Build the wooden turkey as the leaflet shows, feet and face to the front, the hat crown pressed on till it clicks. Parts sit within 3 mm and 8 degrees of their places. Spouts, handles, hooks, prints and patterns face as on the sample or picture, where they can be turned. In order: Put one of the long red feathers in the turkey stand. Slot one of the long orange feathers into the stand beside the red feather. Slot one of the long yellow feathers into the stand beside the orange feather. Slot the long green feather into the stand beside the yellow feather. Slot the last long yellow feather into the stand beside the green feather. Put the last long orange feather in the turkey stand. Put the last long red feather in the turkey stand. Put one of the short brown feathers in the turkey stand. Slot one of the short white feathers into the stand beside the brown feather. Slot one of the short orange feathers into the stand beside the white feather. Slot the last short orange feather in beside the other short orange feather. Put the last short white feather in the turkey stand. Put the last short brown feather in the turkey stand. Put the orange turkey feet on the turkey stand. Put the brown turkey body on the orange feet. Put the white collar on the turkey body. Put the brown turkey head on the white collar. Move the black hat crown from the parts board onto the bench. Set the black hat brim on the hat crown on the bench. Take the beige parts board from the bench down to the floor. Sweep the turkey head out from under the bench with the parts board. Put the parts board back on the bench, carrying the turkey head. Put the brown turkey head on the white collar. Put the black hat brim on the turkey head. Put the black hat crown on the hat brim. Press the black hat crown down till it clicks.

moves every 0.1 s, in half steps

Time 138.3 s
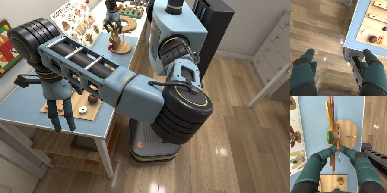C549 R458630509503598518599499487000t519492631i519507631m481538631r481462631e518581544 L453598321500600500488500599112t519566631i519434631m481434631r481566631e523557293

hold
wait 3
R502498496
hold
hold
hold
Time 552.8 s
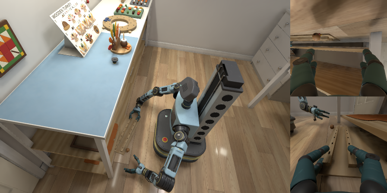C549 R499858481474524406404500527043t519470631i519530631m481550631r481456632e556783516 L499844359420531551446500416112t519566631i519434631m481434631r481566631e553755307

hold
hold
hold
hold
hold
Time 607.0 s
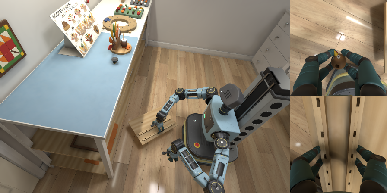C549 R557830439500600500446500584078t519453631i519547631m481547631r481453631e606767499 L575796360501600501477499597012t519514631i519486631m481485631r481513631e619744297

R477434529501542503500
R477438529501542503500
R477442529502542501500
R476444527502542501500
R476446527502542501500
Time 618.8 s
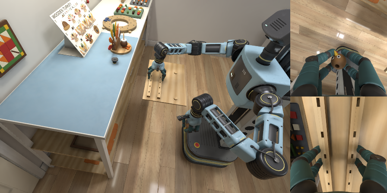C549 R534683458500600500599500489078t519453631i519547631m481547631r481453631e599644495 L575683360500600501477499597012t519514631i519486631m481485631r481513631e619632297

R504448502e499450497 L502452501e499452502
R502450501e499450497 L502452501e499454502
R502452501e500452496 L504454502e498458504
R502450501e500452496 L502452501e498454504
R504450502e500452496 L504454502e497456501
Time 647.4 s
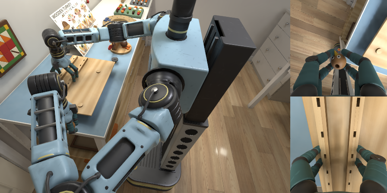C549 R405653410500600500599499487078t519453631i519547631m481547631r481453631e473602447 L441635326501600500478500598012t519514631i519486631m481485631r481513631e476589259

R504568500i501446485m501448486r501550486 L482492573
R504554500i501446485m501448486r501550486 L482492573
R504532500i501446485m501448486r501550486 L482492573
Ri501446485m501448486r501550486 L482492573
Ri501446485m501448486r501550486 L483492571
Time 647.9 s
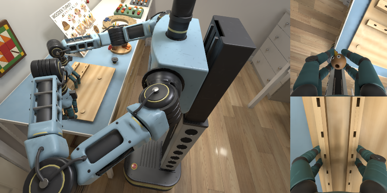C549 R405664410500600500599500487078t519453631i519547631m481547631r481453631e474606445 L437633340501600500478500598012t519514631i519486631m481485631r481513631e466592271

R504496502i501446485m501448486r501550486 L483492571
Ri501446485m501448486r501550486 L484492569
Ri501446485m501448486r501550486 L485492565
Ri501446485m501448486r501550486 L488492554
Ri501446485m501448486r501550486 L491494542
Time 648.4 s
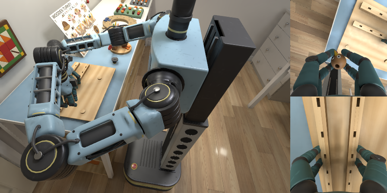C549 R405664410500600500599500487078t519453631i519547631m481547631r481453631e474606445 L433632353501600500478500598012t519514631i519486631m481485631r481513631e458592283

Ri501446485m501448486r501550486 L495496526
Ri501446485m501448486r501550486
Ri501446485m501448486r501550486
Ri501446485m501448486r501550486
Ri501446485m501448486r501550486
Ri501446485m501448486r501550486
Ri501446485m501448486r501550486
Ri501446485m501448486r501550486
R506494500i501446485m501448486r501550486 L504498500
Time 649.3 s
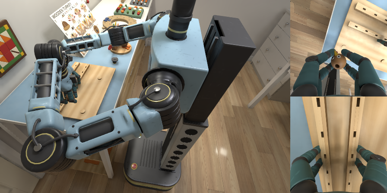C549 R405664410500600500599500487078t519453631i519547631m481547631r481453631e474606445 L432632357501600501478499598012t519514631i519486631m481485631r481513631e457592286

Ri501446485m501448486r501550486
R508494501i501446485m501448486r501550486
R506494500i501446485m501448486r501550486 L504498500
Ri501446485m501448486r501550486
Ri501446485m501448486r501550486
Ri501446485m501448486r501550486 L503498499
Ri501446485m501448486r501550486
Ri501446485m501448486r501550486
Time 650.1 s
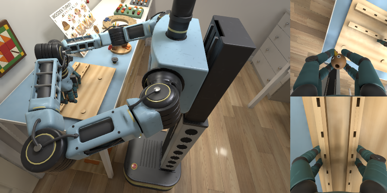C549 R406664410500600500599500487078t519453631i519547631m481547631r481453631e474606446 L433632357501600501478499598012t519514631i519486631m481485631r481513631e457592286

R504496500i501446485m501448486r501550486
R504500500i501446485m501448486r501550486
R504504500i501446485m501448486r501550486
R503506499i501446485m501448486r501550486
R503506499i501446485m501448486r501550486
R502506501i501446485m501448486r501550486
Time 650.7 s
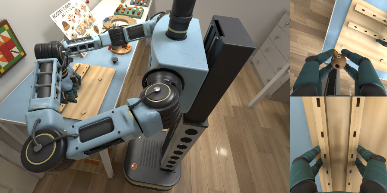C549 R406665410500600500599500487078t519453631i519547631m481547631r481453631e474607445 L433632357501600501478499598012t519514631i519486631m481485631r481513631e457592286

R504504502i501446485m501448486r501550486
Ri501446485m501448486r501550486
R504494500i501446485m501448486r501550486
Ri501446485m501448486r501550486
Ri501446485m501448486r501550486
Ri501446485m501448486r501550486
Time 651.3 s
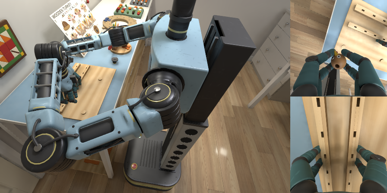C549 R406666410501600500599499487078t519453631i519547631m481547631r481453631e474607445 L433632357501600501478499598012t519514631i519486631m481485631r481513631e457592286

Ri501446485m501448486r501550486
Ri501446485m501448486r501550486
R502498501500500500500t500519499i501471497m501472497r501527497
Rt500499500i500499500m500499500r500499500
Rt500498500i500502500m500502500r500498500
R504498502t500496500i500504500m500504500r500496500
Rt500492500i500507500m500507500r500493500
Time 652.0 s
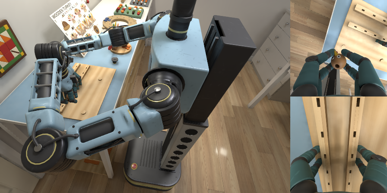C549 R406666410500600500599500487084t519450631i519550631m481550631r481450631e474607445 L433632357500600501478499598012t519514631i519486631m481485631r481513631e457592286

Ri500507500m500507500r500493500
Rt500496500i500504500m500504500r500496500
Ri500501500m500501500
hold
Rt500501500
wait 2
R506476502500506500500 L502498510500488500500e494490508
R512452507500512500500 L502498520500476500500e490480513
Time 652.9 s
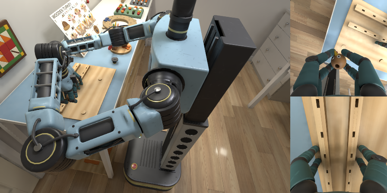C549 R406664410501600500599499486095t519445631i519556631m481556631r481444631e474607445 L433632357501600501475499597012t519514631i519486631m481485631r481513631e457592286

R526426522499524502500 L504498532500462500500
R541414537500536500500 L503500538500454500500
R555412549500544500500 L505500544500448500500
R564418560500548500500 L505500544500446500500
R570428565500550500500 L504500543499446502500
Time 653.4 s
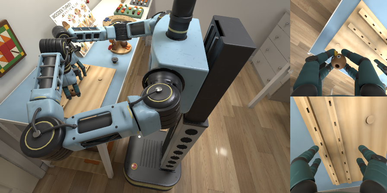C549 R415649418499600499592501462095t519445631i519556631m481556631r481444631e478605457 L433632365501600501446500584012t519514631i519486631m481485631r481513631e454590291

R574438566501550498500e546484582 L504500543499448502500
R577444570501550498500e548468587 L503500545499448502500
R579450570501550498500e551454589 L503500545500446500500
R581454571499550497500e558452588 L504502543502446501500
R581458571499550497500e566460580 L504502543502446501500
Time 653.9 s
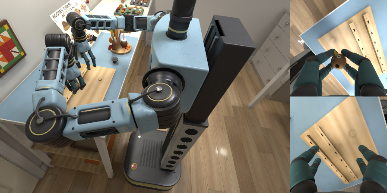C549 R429638431498600500574501433095t519445631i519556631m481556631r481444631e489600475 L433632373500600500420500560012t519514631i519486631m481485631r481513631e453591300

R583460572499550497500 L504502543502448501500
R583462572499552497500 L504502543500446500500
R583464572500552496500 L504502541500446500500
R582468574500552496500 L504502541500446500500
R584468574501550498500 L503502540500446500500
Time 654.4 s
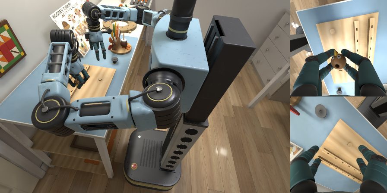C549 R443632444499600499550500414095t519445631i519556631m481556631r481444631e504594488 L433633381500600500405500530012t519514631i519486631m481485631r481513631e452592308

R584470574501550498500 L502504542500448500500
R584470573501550498500 L503504540499448502500
R584470573501550498500 L503506540501448503500
R584472574501550498500 L503506540501446503500
R583474572499550497500 L503506540502446501500
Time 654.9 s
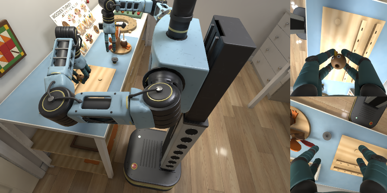C549 R461626461499600500516500401095t519445631i519556631m481556631r481444631e525584496 L434634391500600500400500491012t519514631i519486631m481485631r481513631e452592316

R573476563499544497500 L503508540500446500500
R561480552501536498500 L503510540500446500500
R538486533501524498500 L503512540500448500500
R522492516 L503514540502448501500
L500516541502448501500
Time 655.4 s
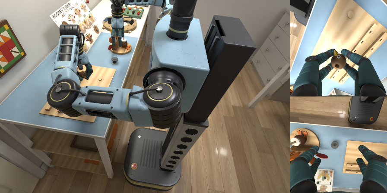C549 R470623469500600500496500400095t519445631i519556631m481556631r481444631e541573497 L434637399500600500410500456012t519514631i519486631m481485631r481513631e453593325

L501520539502446501500
L501530539500446500500
L501540538500446500500
L501556538500450500500
L499566532501454503500
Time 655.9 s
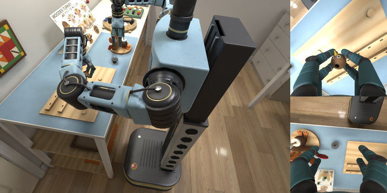C549 R470623469500600500495500400095t519445631i519556631m481556631r481444631e541573497 L433643406501600499429500430012t519514631i519486631m481485631r481513631e456595334

L499576528501462503500
L500580520501470503500
L502578512502478501500
L501570507502486501500
L501556503
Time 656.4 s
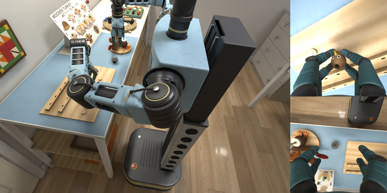C549 R470623469500600500496500400095t519445631i519556631m481556631r481444631e541573497 L433659411500600500446500416012t519514631i519486631m481485631r481513631e460600339

L502544501
L503532499
L503526499
L502516496
hold
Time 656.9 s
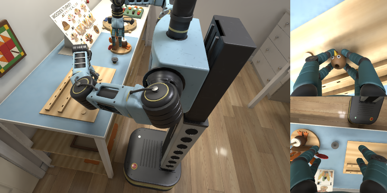C549 R470623469500600500496500400095t519445631i519556631m481556631r481444631e541573497 L433665411500600500446500416012t519514631i519486631m481485631r481513631e462603340

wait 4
R501500498
hold
R499500497 L502498496
hold
hold
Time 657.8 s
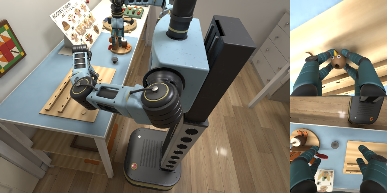C549 R470623469500600500496500400095t519445631i519556631m481556631r481444631e541573497 L433665411500600500446500416012t519514631i519486631m481485631r481513631e462603340

hold
hold
Lt500508500i500493500m500494500r500508500
hold
Lr500506500
Lt500502500
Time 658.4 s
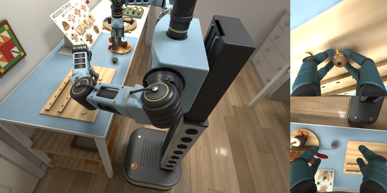C549 R470623469500600500496500400095t519445631i519556631m481556631r481444631e541573497 L433665411500600500446500416024t519520631i519481631m481481631r481520631e462603340

hold
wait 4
Rt500513500i500489500m500488500r500512500 Lt500512500i500488500m500487500r500512500
Lt500516500i500484500m500484500r500516500
Rt500512500i500489500m500489500r500511500 Lm500486500
Rt500512500i500489500m500489500r500511500
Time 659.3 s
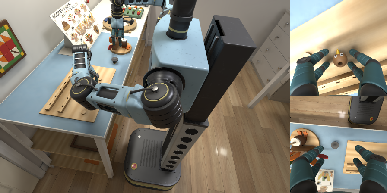C549 R470623469500600500496500400075t519456631i519547631m481546631r481454631e541573497 L433665411500600500446500416049t519533631i519468631m481468631r481532631e462603340

Rt500512500i500489500m500489500r500511500
Rt500512500i500489500m500489500r500511500
Rt500505500i500489500m500488500r500512500
Rt500504500i500495500m500495500r500505500
Ri500495500m500495500r500505500
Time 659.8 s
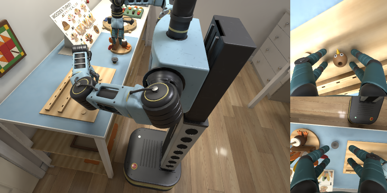C549 R470623469500600500496500400044t519471631i519531631m481530631r481470631e541573497 L433665411500600500446500416058t519537631i519463631m481463631r481536631e462603340

Rt500503499i500495499m500495499r500505499
Rt500510498i500484496m500484496r500516496
Rt500503500i500494499m500495499r500505499
Rt500498501i500502501m500503501r500497501
hold
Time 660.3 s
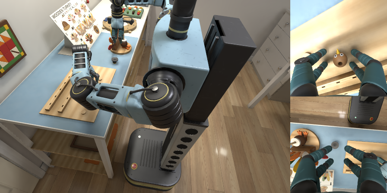C549 R470623469500600500496500400028t519477630i519522630m481521630r481479630e541573497 L433665411500600500446500416058t519537631i519463631m481463631r481536631e462603340

hold
Ri500502500m500502500r500498500
L502486494
L503464488500504500500
L504438469500508500500
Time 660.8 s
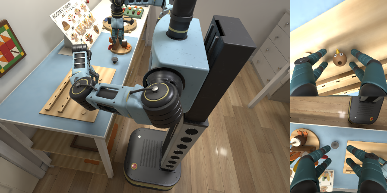C549 R470623469500600500496500400038t519473631i519527631m481527631r481473631e541573497 L433664410500600500446500416058t519537631i519463631m481463631r481536631e461603339

L508416445500514500500
L511406418500518500500e466488412
L513404397500522500500
L517410383498526499500
L516418374498526499500e476470381
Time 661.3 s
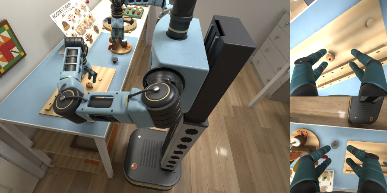C549 R469623469500600500496500400038t519473631i519527631m481527631r481473631e541573497 L435647396499600501436500423058t519537631i519463631m481463631r481536631e455600322

R497500488 L518424371498528499500e483460376
R485504470 L519428367498528499500e490448374
R466510447500502500500 L520432365497528497500e501446374
R451514425500504500500 L519434363497528497500e513446373
R442518412 L519438363497528497500e524440371
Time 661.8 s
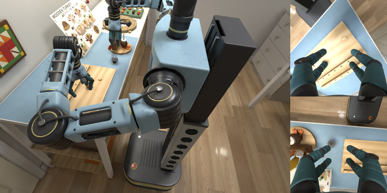C549 R465625463500600500495500400038t519473631i519527631m481527631r481473631e533579497 L438633371499600501423500436058t519537631i519463631m481463631r481536631e453591296

R437520404501506503500 L520440361499528497500e537442372
R435522401 L520440361499526497500e549456379
R436524399501506503500 L522442360499528497500e561468382
R438526400 L521444359498528499500e571472389
R438530400500504500500e395540445 L521448359498528499500e580472393
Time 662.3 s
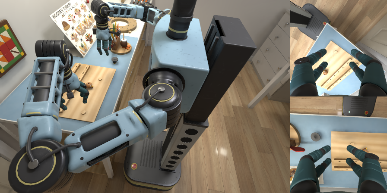C549 R454629446500600500491500400038t519473631i519527631m481527631r481473631e510593491 L441623347500600501413500450058t519537631i519463631m481463631r481536631e463583272

R440532401499504502500e405528442 L520448361498528499500
R442536402499506502500 L521448359498528499500
R443540404 L522448362496528498500
R445546405499504502500 L521450363498528499500
R448554408499504502500 L520456376498524499500
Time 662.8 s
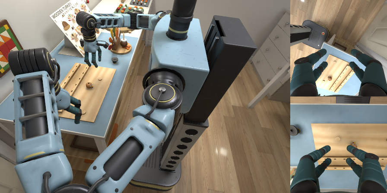C549 R440637425500600500488500401038t519473631i519527631m481527631r481473631e492599478 L445612317499600501405499469058t519537631i519463631m481463631r481536631e482578253

R452564413499504502500 L516464396498520499500
R462566425 L511474427498514499500
R475564442499504502500
R485550463 L505492483
R495532481
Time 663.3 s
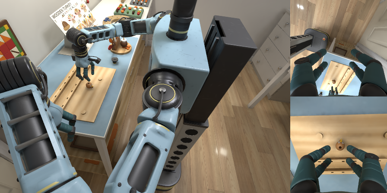C549 R433649411501600500485500401038t519473631i519527631m481527631r481473631e484604467 L447607303500600500402500478058t519537631i519463631m481463631r481536631e494576247

hold
hold
hold
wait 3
R501500503 L503500503
R500500504 L502500505
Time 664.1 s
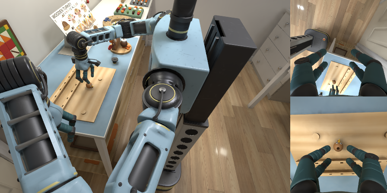C549 R433651410500600500485500401038t519473631i519527631m481527631r481473631e484605466 L447607303500600500402500478058t519537631i519463631m481463631r481536631e494576247

hold
hold
hold
hold
R504514502500498500500
R502530501
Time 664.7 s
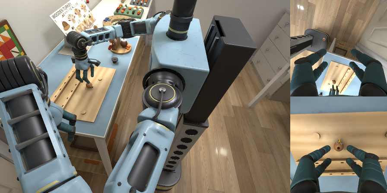C549 R433651410500600500485500401038t519473631i519527631m481527631r481473631e484605466 L447607303500600500402500478058t519537631i519463631m481463631r481536631e494576248

R502546501
R502552501502498501500
R502550501
R502544501
R502538501
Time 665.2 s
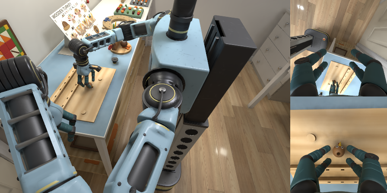C549 R432660410500600501487501401038t519473631i519527631m481527631r481473631e485608465 L447607303500600500402500478058t519537631i519463631m481463631r481536631e494576248

R502532501
R501522503
hold
R504504502
hold
